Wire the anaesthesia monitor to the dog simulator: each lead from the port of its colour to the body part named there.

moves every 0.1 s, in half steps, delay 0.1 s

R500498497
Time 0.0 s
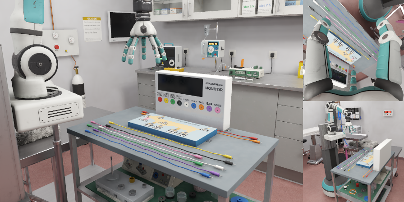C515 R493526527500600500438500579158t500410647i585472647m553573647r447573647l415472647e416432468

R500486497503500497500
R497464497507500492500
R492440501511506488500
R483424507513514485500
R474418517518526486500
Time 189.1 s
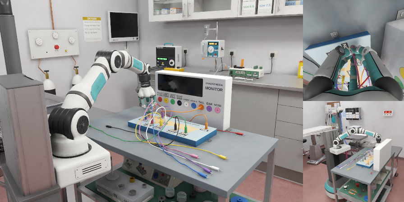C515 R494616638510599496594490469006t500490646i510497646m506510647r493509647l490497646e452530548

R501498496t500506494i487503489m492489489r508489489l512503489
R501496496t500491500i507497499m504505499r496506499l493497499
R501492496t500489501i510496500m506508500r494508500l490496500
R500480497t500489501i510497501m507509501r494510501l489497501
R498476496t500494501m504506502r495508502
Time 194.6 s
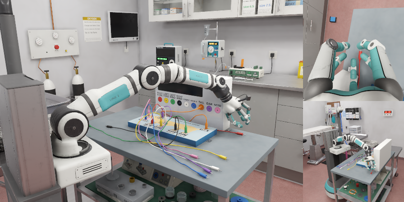C515 R617615574558581502419558498041t500472647i526492647m517523647r483523647l473491647e494543521

R507534498
R504532498
R501530498t500502500i498501500m499499500r501499500l503501500
R500522500t500505500i495502500m497496500r503496500l506502500
R498514499
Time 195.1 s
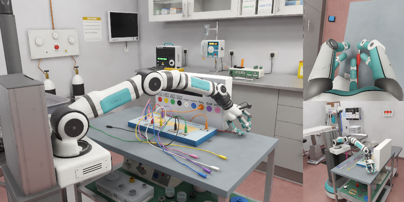C515 R618624574558581502419558498038t500474647i525492647m516522647r484522647l475492647e497550522

R497508497t500505500i495502500m497496500r503496500l506502500
R497504497t500505500i496501500m500501500r503496500l504501499
Rt500502499i496501498m498498499r502498499l504501498
R498502499t500503498i493502496m495495497r505495497l507502496
Rt500502498
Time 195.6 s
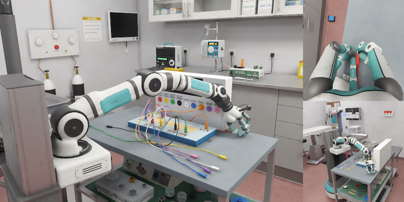C515 R618626574558581502419559498028t500479646i519494646m514518646r486517646l482494646e497550522

R497500497t500504498i494502497m494494497r505495497l506502497
Rt500503499i497501499
R497498497t500503499i497501499m495496498r504497498l503501499
R497500497i497501499m495496498r505497498l503501499
Rt500503499i496501498m495496497r505496497l504502498
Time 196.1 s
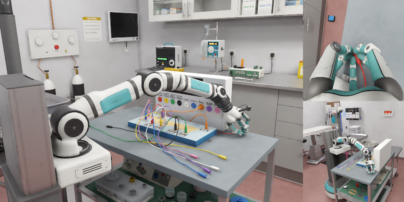C515 R618626574558581502419559498017t500484644i512496643m511512644r488512644l489496643e497550522

R498498499i496501498m494496496r506496497l504502498
Rt500503499i496501498m493495496r506496496l504502498
Rt500495503i509497505m500506503r500507503l490497505
R498498496m500507503r499508504
R498498490t500495503m500508504r499509505
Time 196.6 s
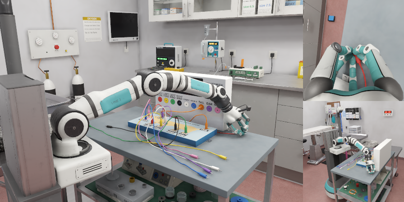C515 R618626574559581502419559498020t500482645i515495645m512514646r488513645l485495645e496550522

R495500482m500506503
R491500471498504499500m500504502r501507503
R489500458500510497500
R481500446501528496500r503504500
R472502438500544494500m500502500
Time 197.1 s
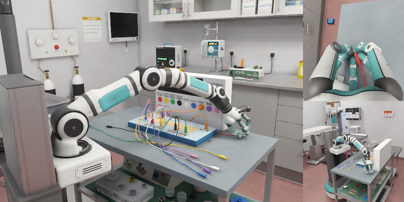C515 R616626567560580498420560503027t500480647i518494646m512518648r486517648l481494647e495544520

R465502434498554493500r504503500
R457500430497556492500m499501500r504502500
R452500431495556493500m499501500r504502499
R448500432495552493500r504502499
R448500441495546496500m499500499r504502499
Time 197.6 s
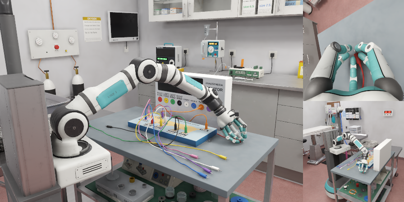C515 R605626549557576468435565538026t500480647i518494646m512518647r487518648l481494647e491537519

R453500451495540496500r505501499
R465500464497530497500
R479500476497518500500m498499499
R489498488497508500500
Rm497499500r504500499
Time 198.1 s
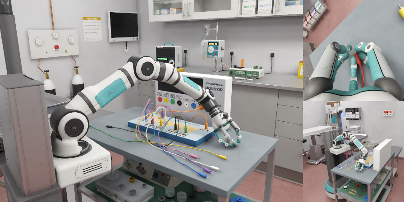C515 R596626538547573451449568553026t500480647i518494646m513517647r488517647l481494647e489534520

hold
Rm496499499
hold
Rt500498500i502499500m497500499r503501499l498499500
Rt500495500i506498500m499504499r501505499l495498500
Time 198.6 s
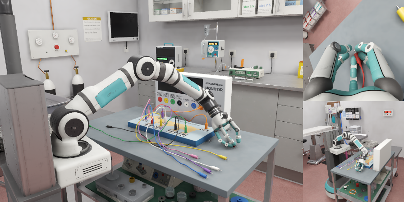C515 R596626538547573451449568552026t500480647i519494646m513517647r488517647l481494647e489534520

Rt500493500i507498500m501506499r499507499l494498500
Rm501506499r498507499
Rm501506499r498506500l497499500
Rm501505500r498506501
R498498499
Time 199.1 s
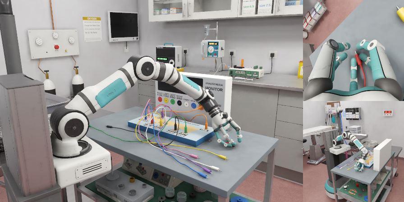C515 R596626538547573451449568552036t500473647i525492646m514521645r486521645l475492646e489534520

R498488499m502504502r498505502
R497478497503502500500r497504502
R498466499508508499500m501500501r498500501
R498460499514514502500m500497500r499497500
R498462499523524504500m500497500
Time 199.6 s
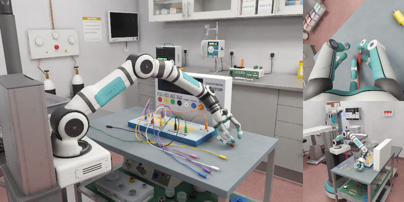C515 R595621538545575452451566557042t500473647i526492646m516525647r484525647l475492646e488532519

R498468499532532509500t500502500i498501500l501501500
R500474500539538513500t500501500i499500500
R500478500544540517500t500505498i494502498m497495498r503495498l506502498
R497482500544538520500t500501500i499500500m499499500r501499500l501500500
R497484500544536523500t500502499i498501499m499498499r501499499l502500499
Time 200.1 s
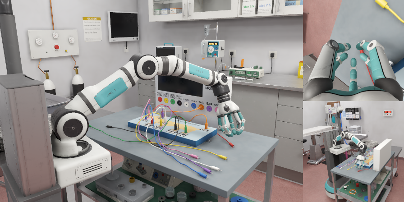C515 R594613540520594472472532590033t500476646i522493646m514520646r485520646l478493646e493533512

R498490499540530522500t500505498i493502497m496494497r504494497l507502497
R500494497534522519500t500499501i501500501m500500501r500499501l499500501
R497500497525516514500t500498501
R496504499518510510500
hold
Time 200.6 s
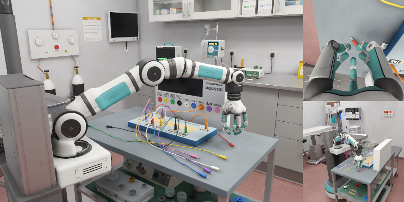C515 R594613541501600498489502599033t500476646i523493646m514519646r485520646l478493646e498537506

R498500499503502503500r500501500
hold
hold
R497518497498498499500
R495540496498494499500
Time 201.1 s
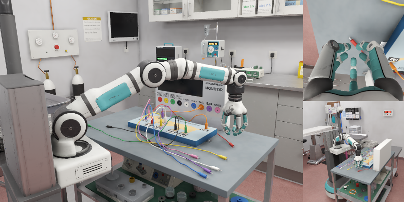C515 R594615540500600499489501599034t500475646i523493647m514520647r485520646l477493647e499538506

R495548496500494500500
R497546497500496500500
R498538499
R498528499t500501500i498500500m499498500r501499500l502500500
R498518499t500505500i495501500m497496500r503496500l505501500
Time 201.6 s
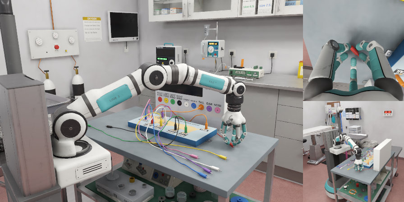C515 R593626540500600499486501599033t500475646i523493647m514520647r485520646l477493647e500541506

R497510497
R497504497t500499500r503496500
R498502496t500499500i499501499m499499499r501499499l501501499
hold
hold
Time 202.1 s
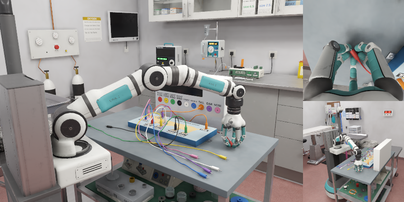C515 R593628540500600498486502599027t500477646i518494646m513516647r487517646l482494646e500541506

Rl499500500
R498496499498498499500
R499494502486490495500
R500492506468480493500
R499492510458474490500
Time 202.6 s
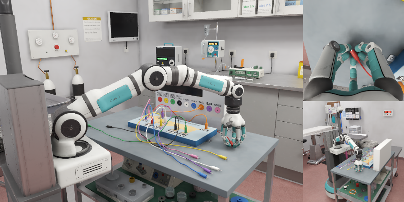C515 R594627540503599487478513597028t500477647i519494646m513516646r487517646l481494646e500543510

R499494510452472485500
R496492510449472482500
R495492509449470479500
R495494509452470476500
R495496509459474477500
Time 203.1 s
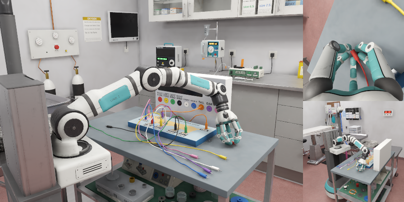C515 R594626542528581449461558571028t500477647i519494646m513517646r487517646l481494646e494544522

R495498506475486486500
R497498500
hold
hold
hold
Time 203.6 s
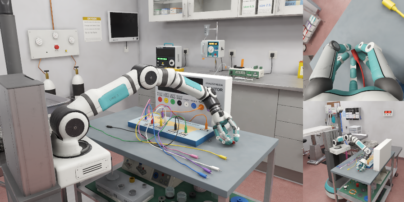C515 R594625542536573442461568562028t500477647i519494646m513517646r487517646l481494646e492544524

hold
R496494505478500486500
R493492508457498473500t500504498i496501498m496496497r503497498l505501498
R494496510466498478500t500509495i489503494m492490493r508490494l512504494
R497494503484500488500t500514493i482506489m487484489r512484489l519506489
Rt500513493i483505489m487485488r513485488l517506488
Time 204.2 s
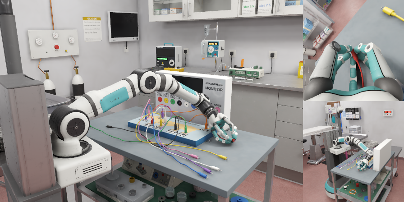C515 R593623544546553428472585545015t500485643i511496642m511510643r489511644l489496642e491550530

Rt500508496m488488490l513504491
Rr511490491l512504492
R498500499503500503500i489504493
R501504493522500514500m488491491l511504493
R505506488541502526500
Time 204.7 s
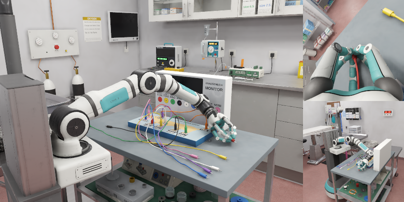C515 R593625543543559432468581549010t500489641i510496641m511508642r489509642l490496641e491548529

R506502484550510528500
R506500487548518527500
R504498493531514516500
hold
R497498500502500501500
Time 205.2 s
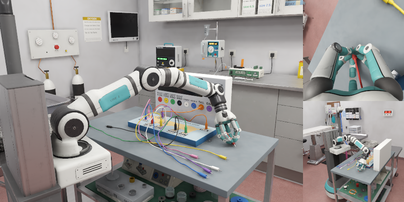C515 R594626542525584452462554575010t500488641i510496641m511508642r489509642l490496641e495545521

hold
hold
hold
hold
R496484499
R490468505500498497500
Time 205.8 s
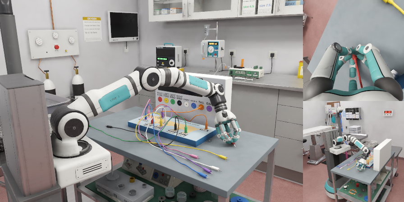C515 R594625542525584452462554575010t500488641i510496641m511508642r489509642l490496641e494544521

R481450515500494494500
R469438523495490493500
R453426536491482489500
R441420546486474485500
R432422552483470483500
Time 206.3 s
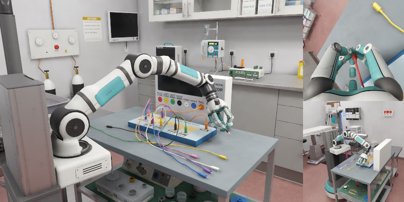C515 R584607550539578451457562565010t500488641i510496641m511508642r489509642l490496641e482527522

R428430554483466483500
R426438557483462480500
R422442559484458478500
R419448562486456477500
R418452563487452478500
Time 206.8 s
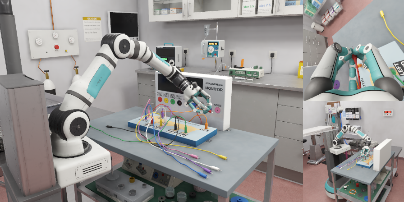C515 R566592566567562459452578540010t500488641i510496641m511508642r489509642l490496641e465512522

R416458565489448479500
R415464566489448479500
R414474571490446481500
R415482572492446482500
R415488572493446483500
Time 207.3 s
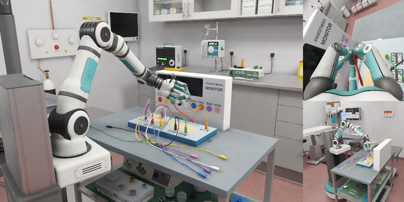C515 R541581588591541498459591505010t500488641i510496641m511508642r489509642l490496641e444499515

R417496573493446486500
R420504576494446489500
R423510579494448492500
R426520581494450495500
R431526581494454495500
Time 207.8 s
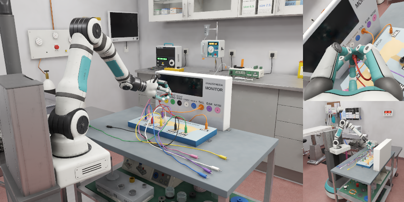C515 R519583612585534540472594481010t500488641i510496641m511508642r489509642l490496641e438497513

R445526571494462495500
R458526559494470498500
R472520544496478499500
R481512531498484499500t500506496i487505492m487489490r512489491l513505492
R491504513
